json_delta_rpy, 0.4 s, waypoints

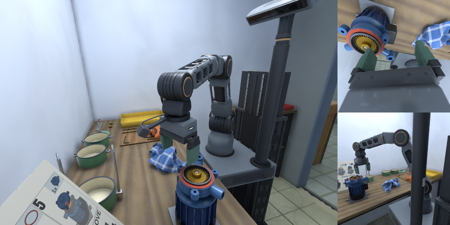R 396 307 206, -5 -2 -100, 46 -89 0, 94. Base. Camera 510 679 445, -21 -93 -30, -97 23 -2

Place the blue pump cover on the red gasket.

{"arm": {"position": {"x": 23.3, "y": -127.8, "z": -4.6}, "rotation": {"roll": -3.0, "pitch": 4.6, "yaw": 19.1}, "grip": 0.93}, "base": {"forward": -0.1, "left": 0.0, "turn_left": 0.0}}
